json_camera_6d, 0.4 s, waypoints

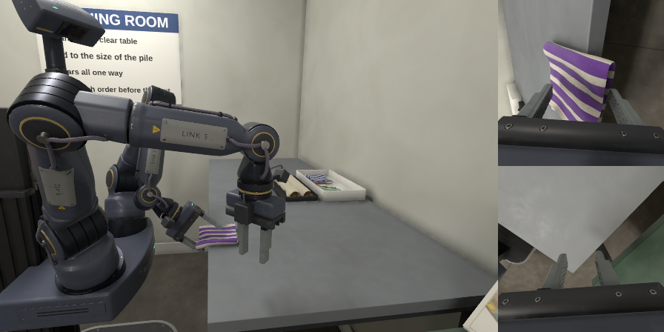R 9 173 535, -2 97 22, 80 15 -58, 40. L -123 222 826, 77 58 26, -62 78 8, 83. Base. Camera 401, 1 -97 -22
{"right": {"position": [0.009, 0.173, 0.535], "rotation": [0.601, -0.167, 0.782, 0.799, 0.151, -0.582], "gripper": 0.040}, "left": {"position": [-0.123, 0.222, 0.826], "rotation": [0.150, 0.224, -0.963, -0.620, 0.780, 0.085], "gripper": 0.083}, "base": [0.000, 0.000, 0.000]}

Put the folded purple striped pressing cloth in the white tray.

{"right": {"position": [0.009, 0.173, 0.535], "rotation": [0.601, -0.167, 0.782, 0.799, 0.151, -0.582], "gripper": 0.040}, "left": {"position": [-0.134, 0.209, 0.821], "rotation": [0.150, 0.225, -0.963, -0.622, 0.778, 0.085], "gripper": 0.024}, "base": [0.000, 0.000, 0.000]}
